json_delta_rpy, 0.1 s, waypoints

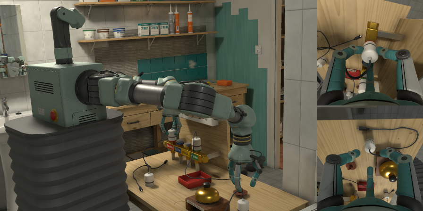R 368 -544 116, 0 0 -100, -76 65 0, 54, tips 0 -35 147, 30 17 146, -30 17 147. L 601 37 148, 0 1 -100, 87 49 0, 32, tips 0 24 144, 21 -13 145, -20 -12 144. Base. Camera -637 -1254 662, 65 73 -20, 74 -67 -6

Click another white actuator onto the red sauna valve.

{"right": {"position": {"x": -0.2, "y": 0.0, "z": -14.9}, "grip": 0.37, "thumb": {"thumb_x": 0.0, "thumb_y": 0.3, "thumb_z": -0.1}, "index": {"index_x": 0.1, "index_y": 0.1, "index_z": -0.4}, "middle": {"middle_x": -0.2, "middle_y": 0.0, "middle_z": 0.1}}, "left": {"position": {"x": 0.0, "y": 0.0, "z": -2.0}, "rotation": {"roll": -0.2, "pitch": -0.2, "yaw": -0.3}, "grip": 0.13, "thumb": {"thumb_x": 0.0, "thumb_y": -30.5, "thumb_z": -18.3}, "index": {"index_x": -38.6, "index_y": 23.1, "index_z": -30.9}, "middle": {"middle_x": 37.4, "middle_y": 21.4, "middle_z": -30.9}}, "base": {"forward": 0.4, "left": 0.5, "turn_left": 0.0}}
